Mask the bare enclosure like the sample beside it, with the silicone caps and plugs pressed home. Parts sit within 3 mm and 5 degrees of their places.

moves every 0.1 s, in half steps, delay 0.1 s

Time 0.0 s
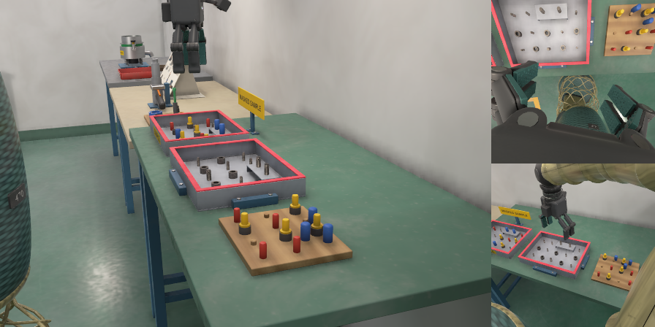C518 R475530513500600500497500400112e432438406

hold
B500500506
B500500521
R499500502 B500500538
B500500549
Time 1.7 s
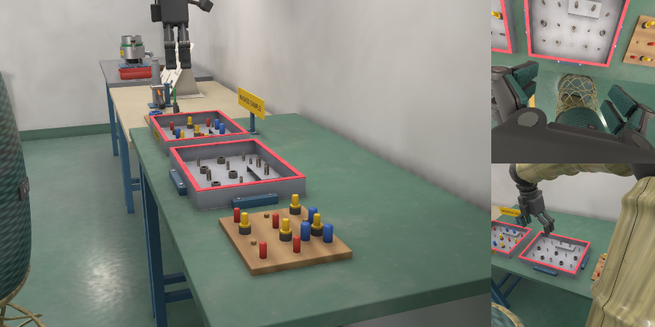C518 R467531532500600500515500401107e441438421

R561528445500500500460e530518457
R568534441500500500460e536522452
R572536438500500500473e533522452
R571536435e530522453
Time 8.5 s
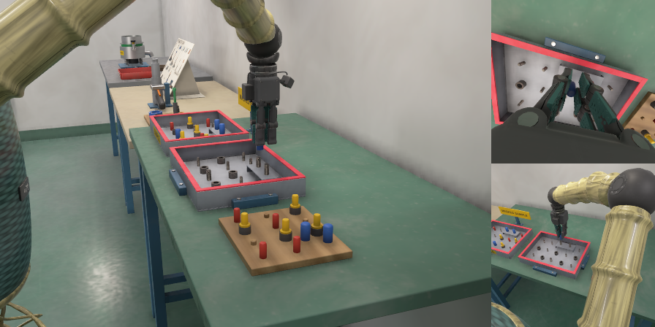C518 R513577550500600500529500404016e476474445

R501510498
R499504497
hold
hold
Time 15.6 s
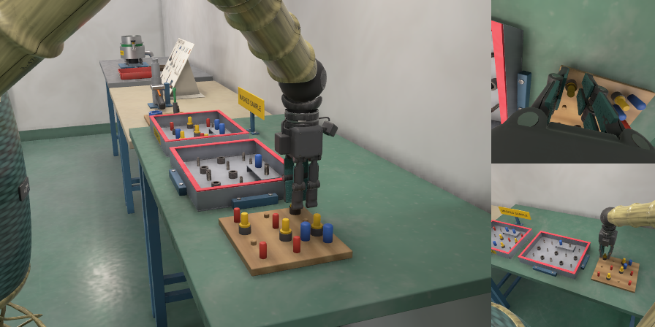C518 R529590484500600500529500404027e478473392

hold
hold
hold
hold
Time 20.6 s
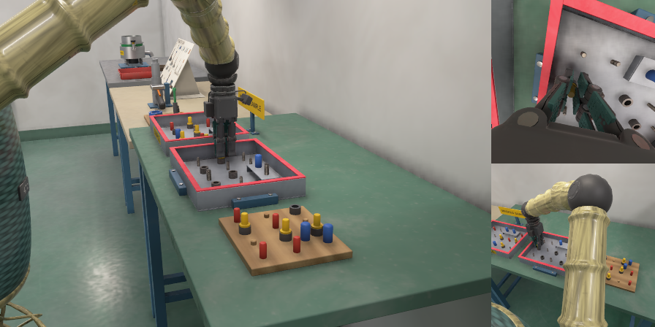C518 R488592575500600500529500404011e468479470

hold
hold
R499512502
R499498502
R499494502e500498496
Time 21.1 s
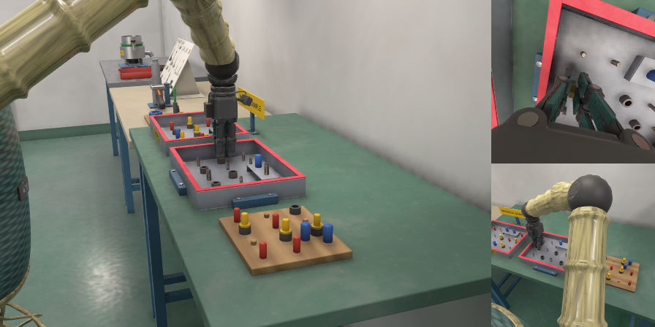C518 R488592575500600500529500404011e468480470

hold
hold
R500494500500500500516
hold
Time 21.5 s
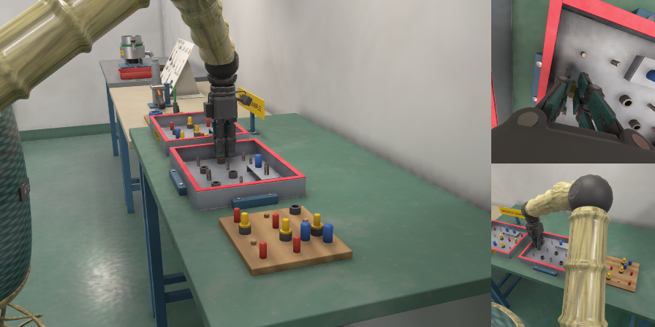C518 R488592575500600500529500404011e468480470

hold
hold
hold
hold
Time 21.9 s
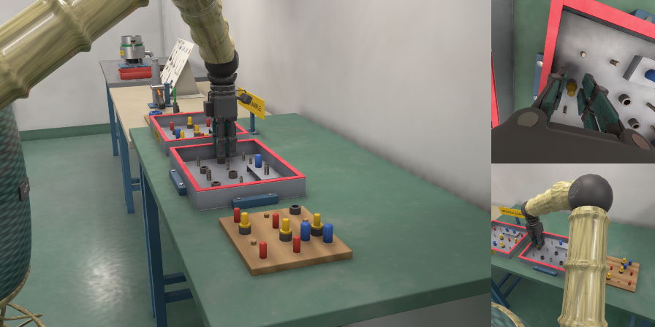C518 R488592575500600500529500404027e468479470

R500482500
R501462498
R501446482
R503446460
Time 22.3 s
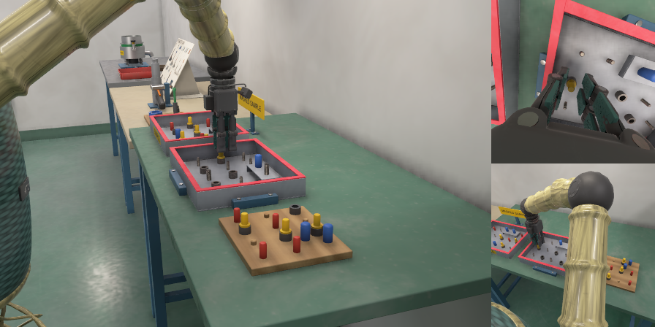C518 R488586575500600500529500404027e467477469

R510462429e509464431
R514482406e516468414
R515494397e512468409
R513498396e508472412
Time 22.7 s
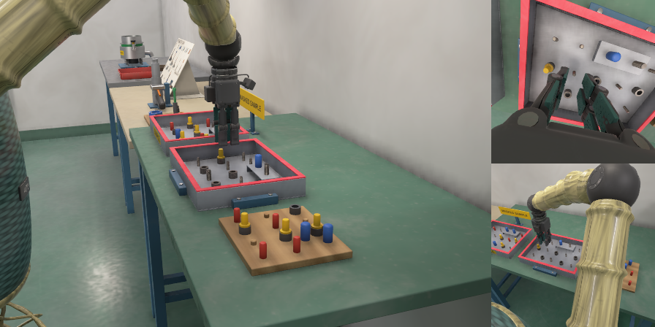C518 R491579558500600500529500404027e468469455

R513500396e506476413
R516500395e504478411
R516500395e504480412
R516500395e500482411
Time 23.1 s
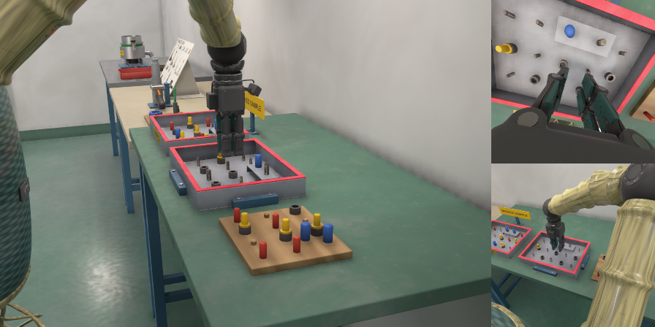C518 R494579535500600501529500404027e469463435

R513500396e497484412
R514500394e495488411
R516500395e492490409
R515500397e489494409
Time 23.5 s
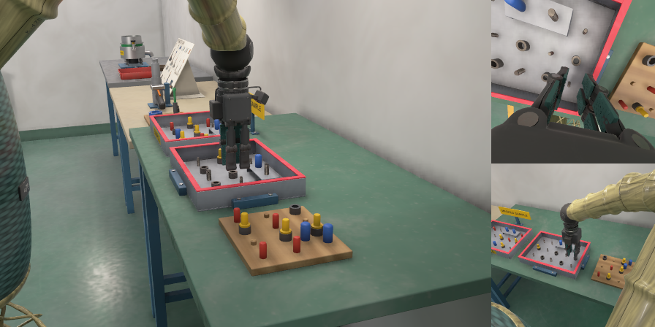C518 R497579511500600500529500404027e469460414

R515498397e487496408
R515498397e484498409
R515500397e482500410
R513502401e480504413
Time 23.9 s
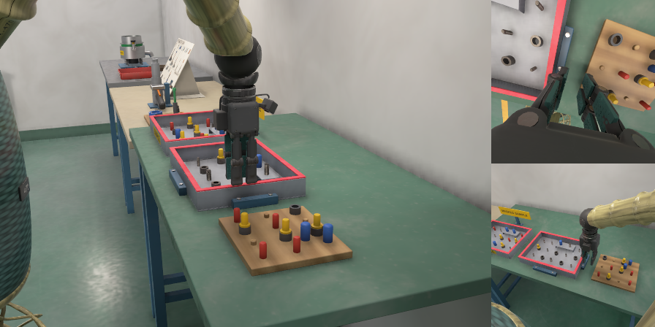C518 R500579488500600501529501404027e466459394

R514502410498500499500e481504423
R513504424e482506436
R508508440e488508451
R507512453
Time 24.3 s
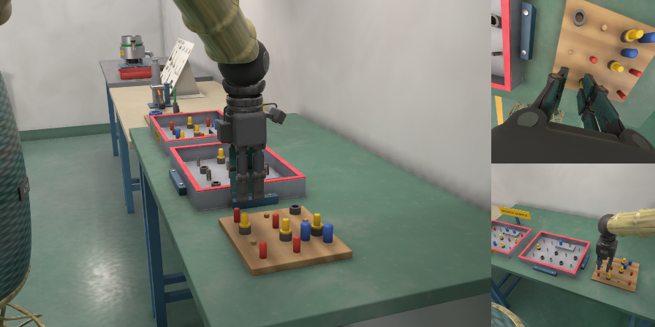C518 R503580469500600501529500404027e462460376

R505512473
R503514488
R500510496
hold
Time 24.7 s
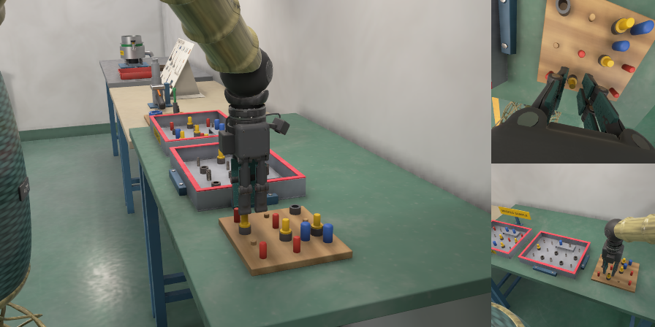C518 R503583463500600500529500404027e461462370

hold
R499498502
hold
hold
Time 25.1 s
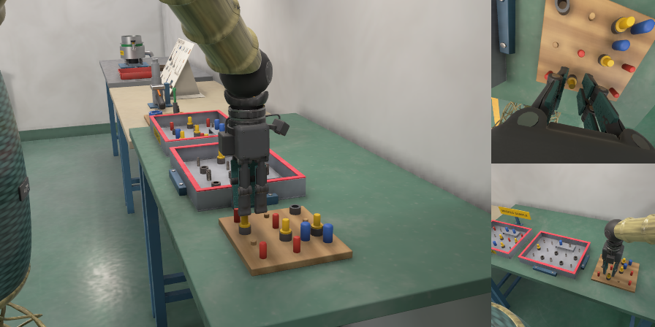C518 R503583463500600500529500404027e461462371

hold
R501500503
hold
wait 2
R500512500
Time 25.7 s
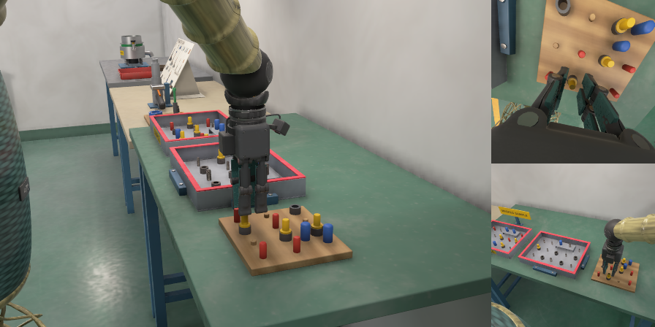C518 R503583464500600500529500404027e461462371

R501526498
R501532498
R498528499
R497516501
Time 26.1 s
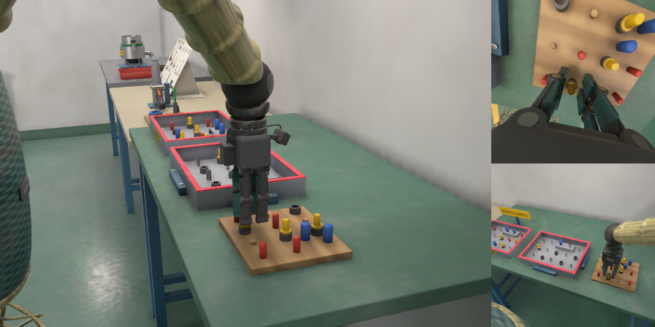C518 R504589463500600500529500404027e463463372

Re505508496
hold
hold
R500500500500500500481
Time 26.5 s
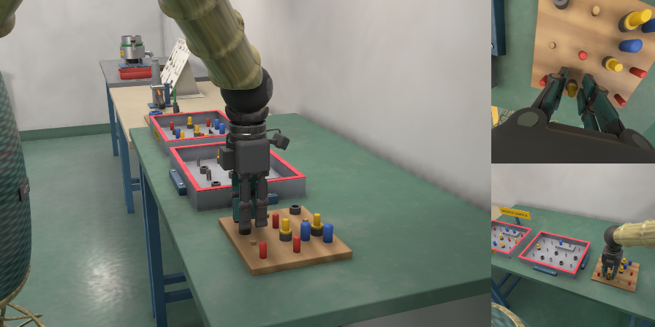C518 R503590463500600500529500404027e464464372

hold
hold
hold
hold
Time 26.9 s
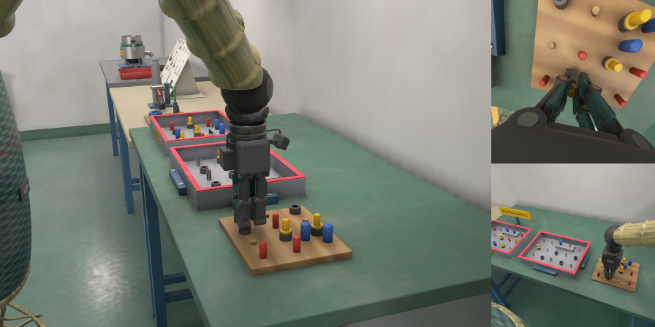C518 R503590463500600500529500404011e464464372

R499500502500500500497
R500500500500500500497
R500500500500500500497
hold
R499496502
R499480502
R501462503
R499442513
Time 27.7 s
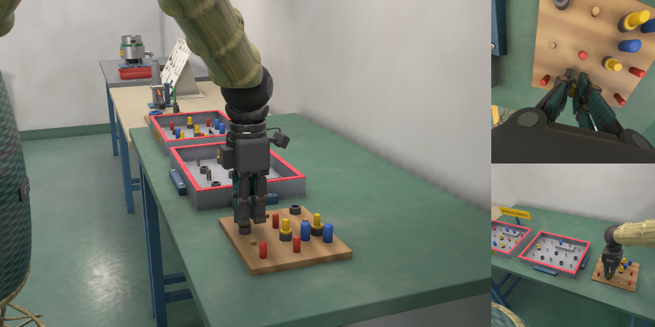C518 R503588463500600500529500404011e463463372

R497436533e486480508
R493452566e503484541
R491478593e518486576
R491494609e523492593
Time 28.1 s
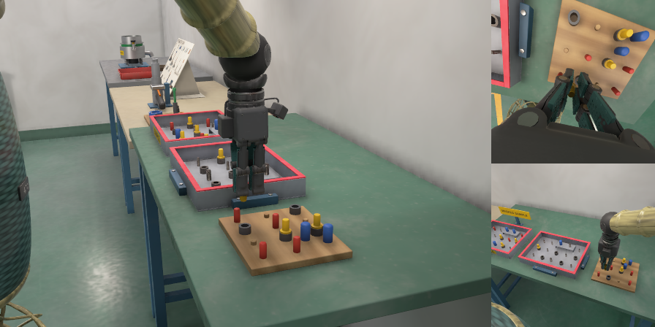C518 R503576471500600500529500404011e461459375

R490498610e524496596
R489500608e522500595
R491500609e518502595
R490500610e516506594
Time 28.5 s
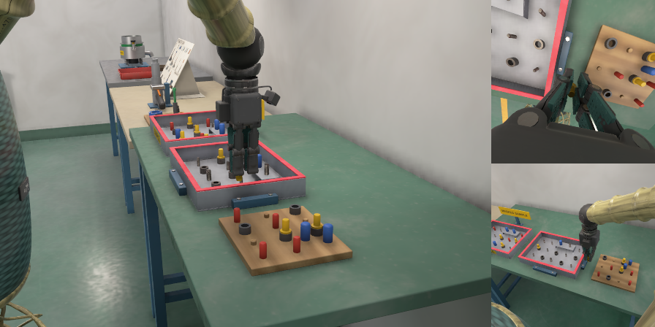C518 R501575495500600499529499404011e466458397

R488500609e515510593
R489500608e510512592
R490502606e508516591
R492506607e507518590
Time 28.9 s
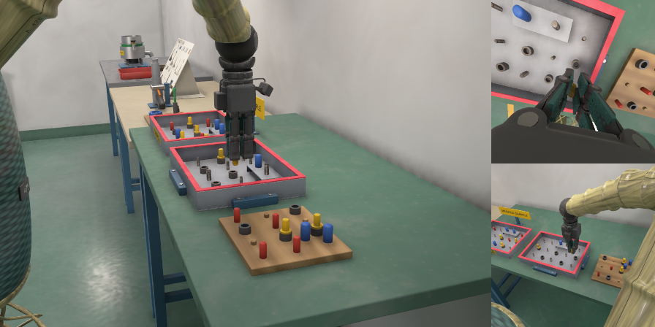C518 R499575519500600499529499404011e469460418

R492510603e505522589
R492520588e507526579
R493530570
R497542540
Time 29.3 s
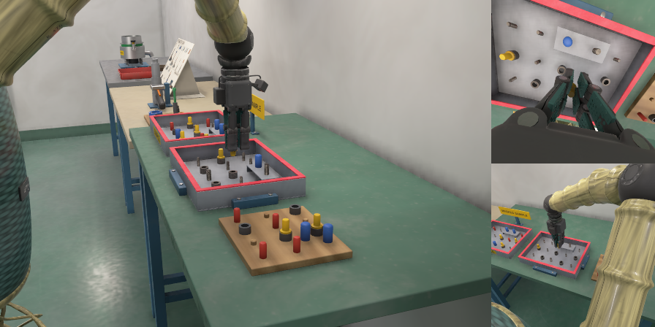C518 R497577541500600499529499404011e470465438

R499546513
R500536500
R501524498
R501512498
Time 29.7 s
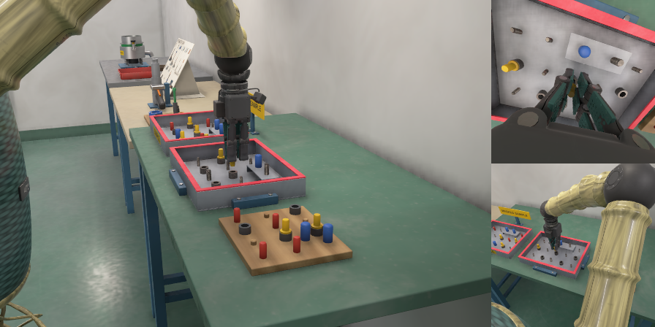C518 R496586547500600500529500404011e472469445

hold
hold
hold
hold
R498502499
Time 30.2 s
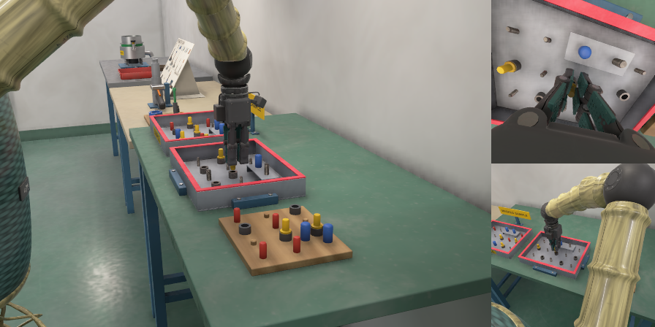C518 R496588546500600500529500404011e472469446

R498504499
R498506499
R500508500
R500510500
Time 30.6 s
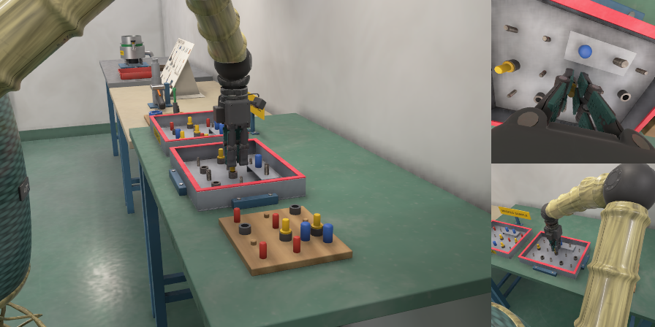C518 R496589546500600500529500404011e472469446

R500510500
R500506500
hold
hold
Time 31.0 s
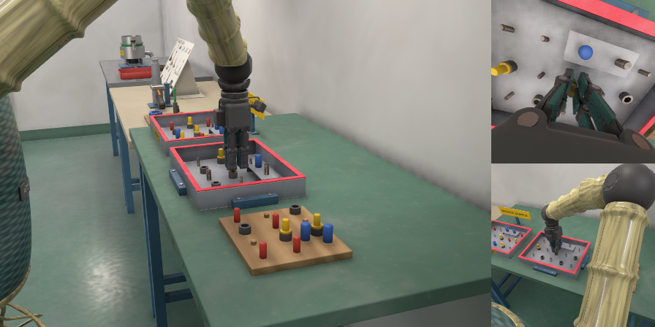C518 R496591546500600500529500404011e472470447

R500504500500500500490
R500510500e508510498
R497520501
R498528499
R498530499
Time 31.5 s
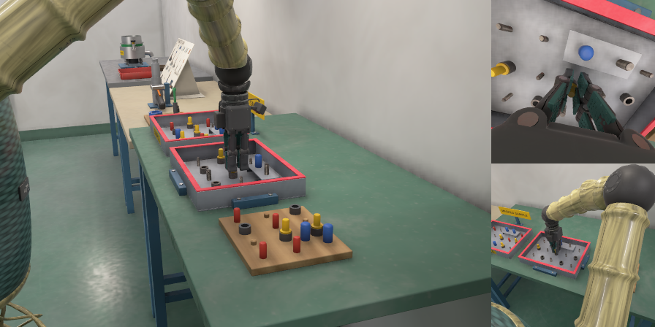C518 R496592546500600500529500404011e473471447

hold
hold
R499512502500500500500
R499498502
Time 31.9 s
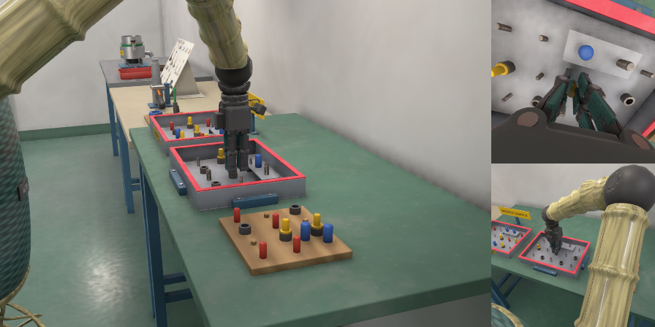C518 R496592546500600500529500404011e473472447

R499494502
hold
hold
R499494502500500500515
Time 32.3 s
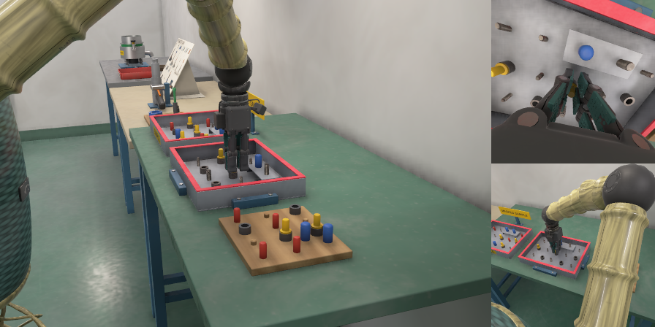C518 R496592546500600500529500404011e473471447

hold
hold
hold
hold
